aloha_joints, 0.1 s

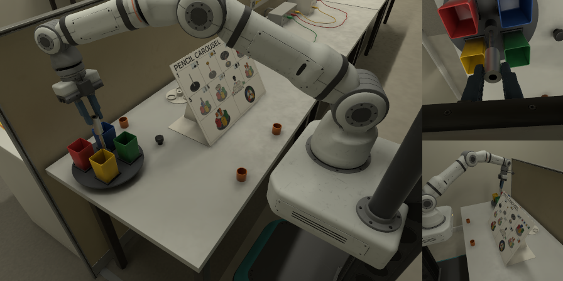R joints -26 57 52 6 84 26, 651 315 199, -25 0 -97, -3 -100 1, 23. Torso joints 491. Base. Camera -9 670 703, 44 -61 -66, -81 -58 -1
[-0.453, 0.991, 0.907, 0.110, 1.467, 0.457, 0.21, 0.491, 0.000, 0.000, 0.000]

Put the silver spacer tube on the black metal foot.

[-0.453, 1.006, 0.921, 0.110, 1.438, 0.453, 0.15, 0.491, 0.000, 0.000, 0.000]
